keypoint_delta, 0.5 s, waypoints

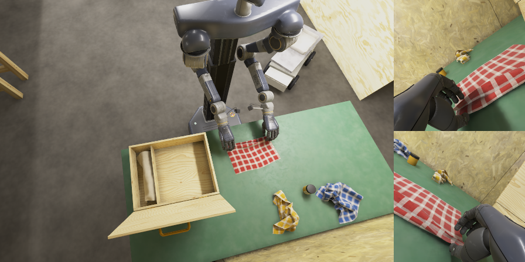R 193 1182 404, 18 90 -39, 22 -42 -88, 26, tips 15 26 125, 21 67 126, 4 67 126, -12 68 122, -28 69 109. L 407 1181 458, 3 91 -42, -22 42 88, 27, tips 15 -26 124, 21 -67 125, 4 -68 125, -12 -68 122, -28 -70 109. Base. Camera 2060, 0 92 39, 100 0 0

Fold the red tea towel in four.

R498489509495507518501501497t500493500i500507500m500507500r500507500l500508500 L498490508494507520500502497t500506500i500493500m500493500r500493500l500493500 B500500500
